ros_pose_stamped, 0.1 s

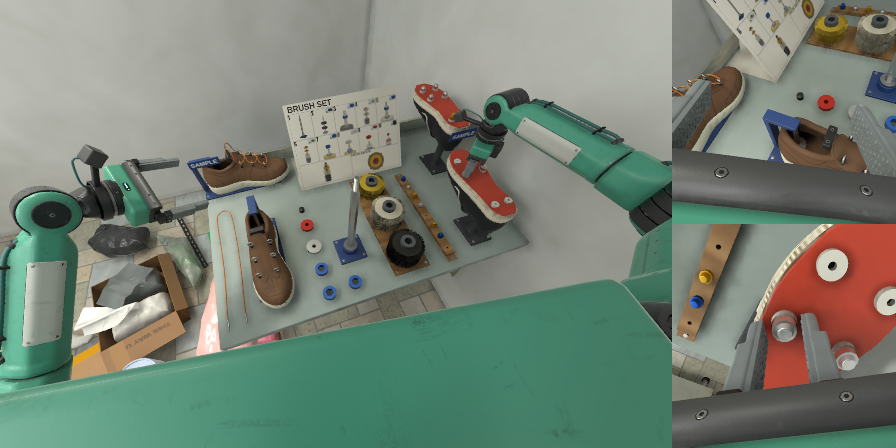R 619 -514 194, 1 0 -100, 75 -66 1, 27. L 550 231 353, 55 -71 -44, -83 -47 -29, 110. Base. Camera 125 -13 765, 54 -10 -83, -18 -98 0
right_pose: {position: {x: 0.6194, y: -0.5136, z: 0.1945}, orientation: {x: 0.912, y: 0.410, z: 0.003, w: 0.004}}
right_gripper: {position: 0.0274}
left_pose: {position: {x: 0.5501, y: 0.2306, z: 0.3529}, orientation: {x: 0.691, y: -0.491, z: 0.507, w: 0.153}}
left_gripper: {position: 0.1100}
base: {forward: 0.0000, left: 0.0000, turn_left: 0.000}

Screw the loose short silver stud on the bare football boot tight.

right_pose: {position: {x: 0.6195, y: -0.5141, z: 0.1942}, orientation: {x: 0.769, y: 0.639, z: 0.004, w: 0.002}}
left_pose: {position: {x: 0.5498, y: 0.2306, z: 0.3530}, orientation: {x: 0.691, y: -0.491, z: 0.508, w: 0.153}}
base: {forward: 0.0001, left: -0.0002, turn_left: 0.000}
